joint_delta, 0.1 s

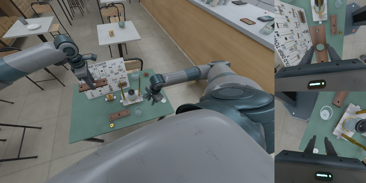R joints 42 59 -77 139 -128 88 -20, 343 -267 140, 0 0 -100, 99 13 0, 38. L joints 84 26 -86 107 84 -93 -17, 560 70 318, 0 0 -100, -99 13 0, 57. Torso joints 793. Base. Camera 116 -32 802, 46 -23 -85, -44 -90 0

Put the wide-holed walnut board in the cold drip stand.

R461592504447494392430500 L532420521480537470553484 B500500500
